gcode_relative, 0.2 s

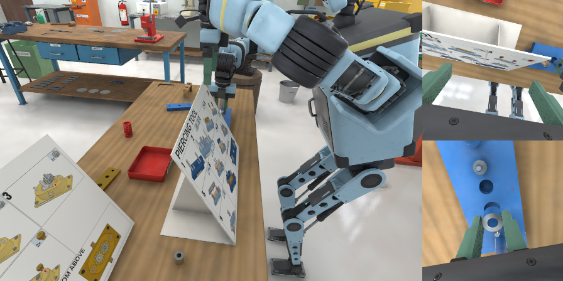R 475 -35 917, 0 0 -100, -100 -1 0, 27. L 496 222 1163, -1 0 -100, 0 -100 0, 110. Base. Camera 416 888 1380, 8 -82 -56, -99 -13 5

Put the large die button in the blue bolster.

T1 G91 G1 X-0.1 Y0.3 Z-6.4 A0.0 B0.0 C0.0 S0.0
